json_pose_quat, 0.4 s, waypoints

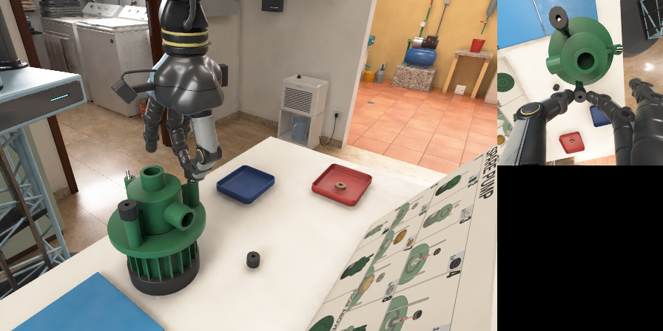R 661 -28 211, -4 3 -100, -84 54 5, 19, tips 0 -22 175, 30 95 176, 0 20 178, -30 94 176. Base. Camera 896 -412 467, -29 81 -51, 94 35 3
{"arm": {"position": [0.661, -0.028, 0.211], "rotation": [0.012, 0.481, -0.877, -0.021], "gripper": 0.019, "thumb": [0.000, -0.022, 0.175], "index": [0.030, 0.095, 0.176], "middle": [0.000, 0.020, 0.178], "ring": [-0.030, 0.094, 0.176]}, "base": [0.000, 0.000, 0.000]}

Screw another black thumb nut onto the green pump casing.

{"arm": {"position": [0.660, -0.029, 0.209], "rotation": [0.006, 0.237, -0.971, -0.025], "gripper": 0.004, "thumb": [0.000, -0.011, 0.171], "index": [0.030, 0.096, 0.176], "middle": [0.000, 0.002, 0.171]}, "base": [0.000, 0.000, 0.001]}
